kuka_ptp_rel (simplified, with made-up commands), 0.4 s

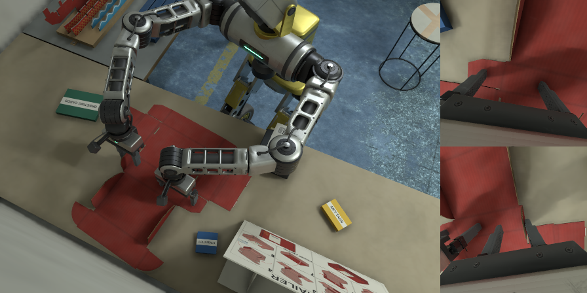R joints 105 14 -104 57 -74 79 -149, 595 -76 69, 16 11 -98, 19 -98 -8, 46. L joints 95 17 -94 65 -89 87 -121, 564 95 16, 9 2 -100, 19 -98 0, 109. Torso joints 226. Base. Camera 696 412 990, -31 -30 -90, -68 73 -1

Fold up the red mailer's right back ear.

R: PTP_REL {A1 -1.22, A2 -4.39, A3 -1.75, A4 -0.43, A5 0.27, A6 -2.79, A7 3.56}
R: GRIP(46.2)
L: GRIP(110.0)
